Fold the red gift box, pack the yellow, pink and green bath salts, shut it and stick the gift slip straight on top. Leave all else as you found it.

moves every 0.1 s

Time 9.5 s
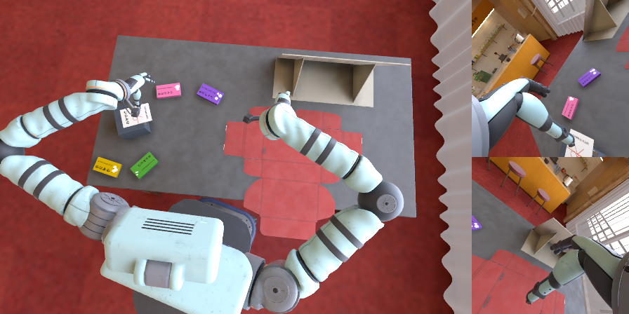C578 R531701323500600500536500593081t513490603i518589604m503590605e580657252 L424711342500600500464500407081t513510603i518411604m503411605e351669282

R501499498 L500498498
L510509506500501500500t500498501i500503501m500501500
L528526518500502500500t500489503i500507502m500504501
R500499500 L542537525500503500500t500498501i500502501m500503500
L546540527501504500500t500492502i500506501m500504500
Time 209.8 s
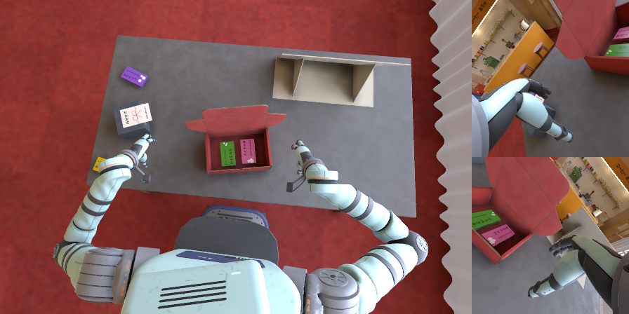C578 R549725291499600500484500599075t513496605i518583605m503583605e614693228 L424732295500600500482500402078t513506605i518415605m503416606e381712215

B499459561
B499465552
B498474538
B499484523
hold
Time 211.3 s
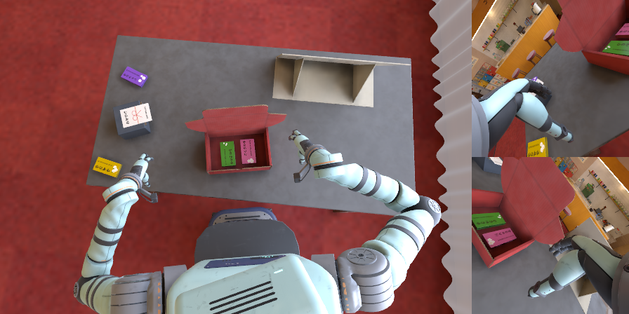C578 R549725299500600500467500594075t513496605i518583605m503583605e624693247 L425732281500600500499500400078t513506605i518415605m503416606e397712194

L448513510500508500500e486485490
L438516512500510500500e487485494
L437516512501510500500e489488501
L438516512501509500500e491490508
L442518511500508501500e493494515
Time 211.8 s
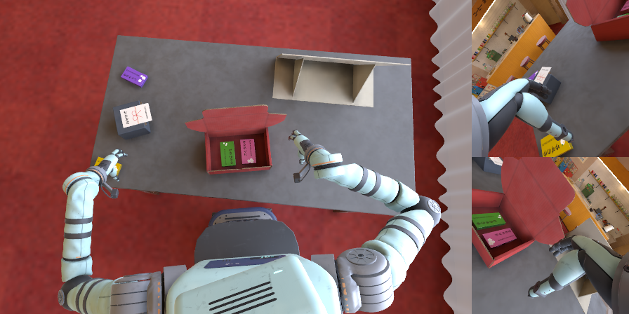C578 R549725299500600500467500594075t513496605i518583605m503583605e624693247 L393742288501600500482500402078t513506605i518415605m503416606e390705193

L450521510500507501500e498499519
L458525508501507501500
L469526505500505501500
L480525503500503501500
L488519502500502501500
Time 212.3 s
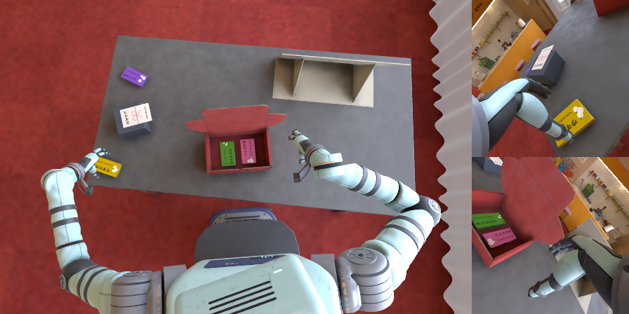C578 R549725299500600500467500594075t513496605i518583605m503583605e624693247 L372755292501600500471500404078t513506605i518415605m503416606e391706203

L493512501
L497505500500501501500
hold
hold
L499513499t500497500i500503500m500502500
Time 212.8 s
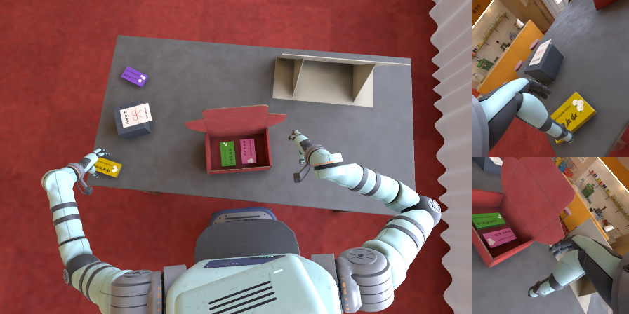C578 R549725299500600500467500594075t513496605i518583605m503583605e624693247 L370759292500600500470500405078t513506605i518415605m503416606e392707206

L496527499500501500500t500497501i500503501m500501500
L497528499t500493501i500505501m500502500
L499522499500501501500t499500500i500501500m500499500
L501511499t500496500i500503500m500501500
L501502499t500493501i500504501m500503500
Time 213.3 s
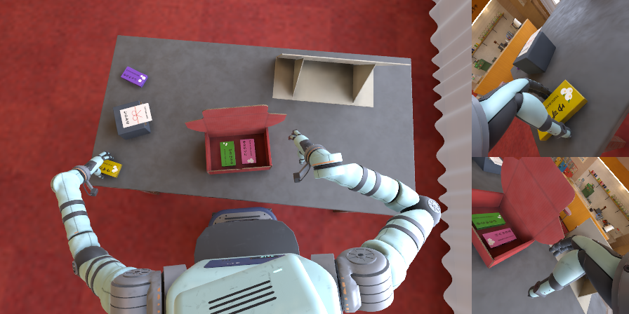C578 R549725299500600500467500594075t513496605i518583605m503583605e624693247 L368772292500600500468500405071t513502605i518420606m503417606e395710211

Lt500489501i500507501m500504500
Lt500500499i500501499
Lm500504500
Lt500504499i500499499m500504500
Lt500499500i500503500m500505500
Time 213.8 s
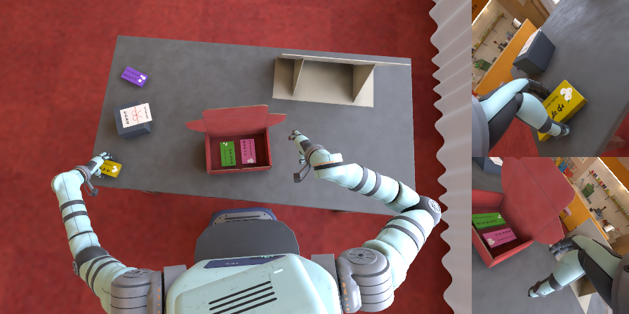C578 R549725299500600500467500594075t513496605i518583605m503583605e624693247 L368772292500600500468500405063t513498605i518423605m504423606e395710211

Lt500497500i500505500m500505500
Lm500505500
Li500504500m500505500
Lt500498500i500505500m500505500
Li500505500m500500499
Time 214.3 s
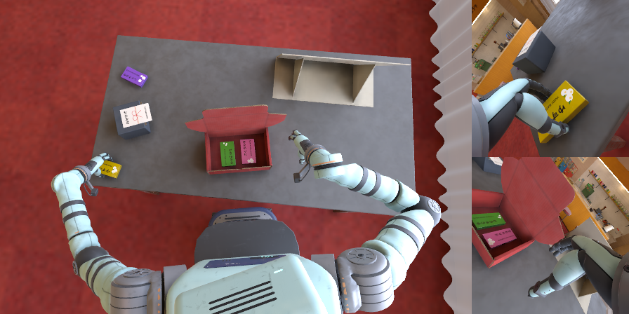C578 R549725299500600500467500594075t513496605i518583605m503583605e624693247 L368772292500600500468500405054t513496605i518429605m504429606e395710211

Lt500502500i500499500m500501500
Lt500496500i500501500m500502500
Lt500491500i500505500m500504500
L501495499t500487499i500508499m500504499
L500477499m500504499
L501458499t501488499i499508499m500506499
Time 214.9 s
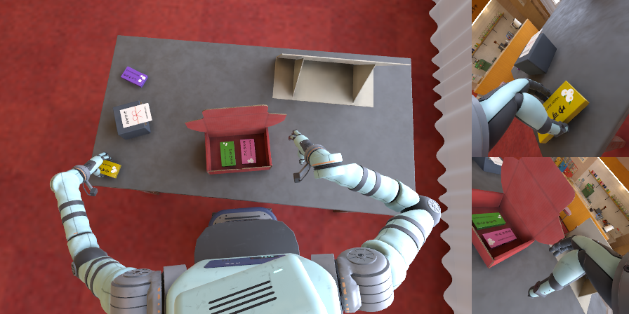C578 R549725299500600500467500594075t513496605i518583605m503583605e624693247 L368768292500600500468500405051t513494605i518431605m504430605e394709209

L505453499
L510457500500499500500
L522466502500498499500
L534477503500497499500e500501490
L544488504500496500500
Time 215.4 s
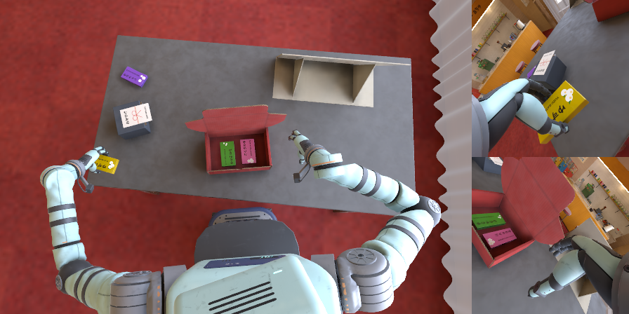C578 R549725299500600500467500594075t513496605i518583605m503583605e625693247 L378749293500600500471500404051t513494604i517431605m503431605e389704202

L552494505500496500500
L555497505500495499500
L555497505501495499500e515516503
L556497505501495499500e518519506
L556497506500495499500e519518510
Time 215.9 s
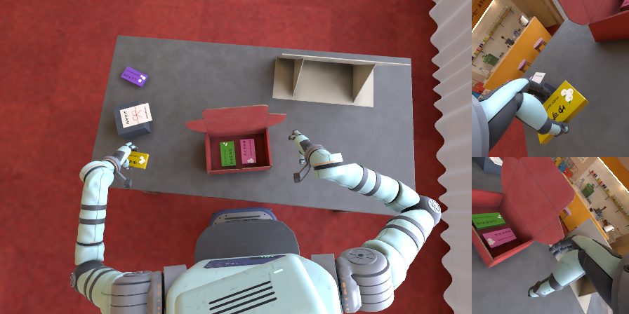C578 R549725299500600500467500594075t513496605i518583605m503583605e624693247 L407747296500600500480500402051t513494604i517431605m503431605e396711202

L555498505500496500500e522518513
L555497505500496500500t499488499e525519515
L555497505500495499500
L555497505500495499500
L555497505500496499500
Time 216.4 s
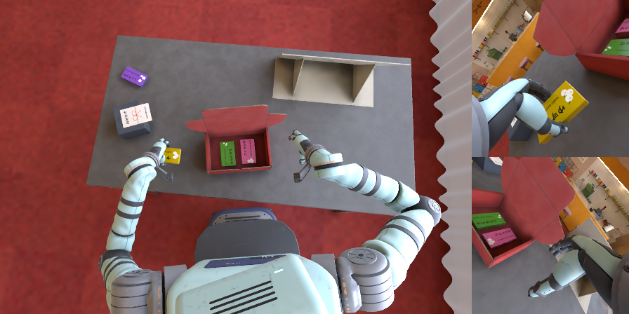C578 R549725299500600500467500594075t513496605i518583605m503583605e624693247 L437747300500600500489500401051t512494604i517431605m503431605e410722210

L555498505500496499500
L555497505500495500500
L555497505500495500500
L555497505500495500500
L555497505500496500500e532501523
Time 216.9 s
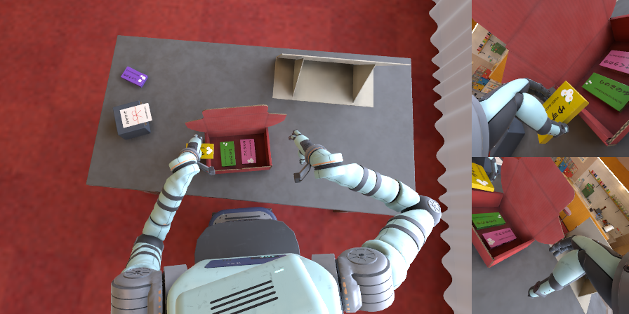C578 R549725299500600500467500594075t513496605i518583605m503583605e624693247 L468746304500600500499500400051t512494604i517431605m503431605e432729221

L554497505501496499500e519494530
L552498505501495499500e516491533
L546498504500496499500e516489532
L538497503500497500500e515488528
L528497502500498500500e510489522
